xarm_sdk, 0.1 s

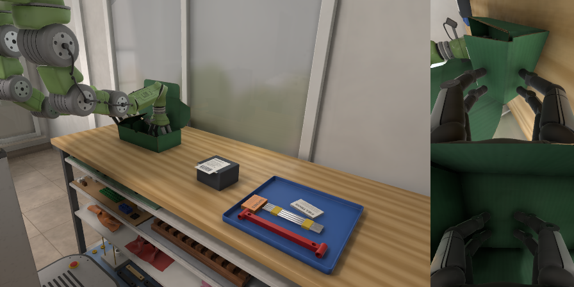R 585 -50 18, 0 1 -100, -10 99 1, 40, tips 18 -28 147, 18 28 147, -18 28 147, -18 -28 146. L 565 171 90, 33 -82 -47, -2 49 -87, 55, tips 19 36 147, 18 -35 147, -18 -36 147, -18 35 147. Base. Camera -262 -1056 508, 74 57 -36, 62 -78 3
right.set_servo_cartesian([585.0, -50.5, 17.8, 179.6, 0.2, -174.1])
right.set_gripper_position(272)
right.move_thumb(18.5, -28.1, 147.0)
right.move_index(18.4, 28.3, 146.8)
right.move_middle(-18.4, 28.1, 146.5)
right.move_ring(-18.4, -28.5, 146.4)
left.set_servo_cartesian([565.0, 170.9, 90.3, -118.4, 8.4, -162.4])
left.set_gripper_position(371)
left.move_thumb(18.6, 35.8, 146.8)
left.move_index(18.4, -35.3, 146.8)
left.move_middle(-18.4, -35.5, 146.8)
left.move_ring(-18.4, 35.5, 146.7)
base.move(0.0, 0.0, 0.0)

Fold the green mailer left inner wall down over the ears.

right.set_servo_cartesian([582.9, -50.6, 9.4, 179.2, 0.2, -174.2])
right.set_gripper_position(247)
right.move_thumb(18.4, -25.2, 146.0)
right.move_index(18.4, 26.1, 146.5)
right.move_middle(-18.4, 27.8, 146.9)
right.move_ring(-18.4, -28.1, 146.4)
left.set_servo_cartesian([565.4, 160.5, 92.8, -122.1, 11.1, -159.6])
left.set_gripper_position(375)
left.move_thumb(18.6, 35.7, 146.8)
left.move_index(18.4, -35.5, 146.9)
left.move_middle(-18.4, -35.8, 147.1)
left.move_ring(-18.4, 35.7, 147.3)
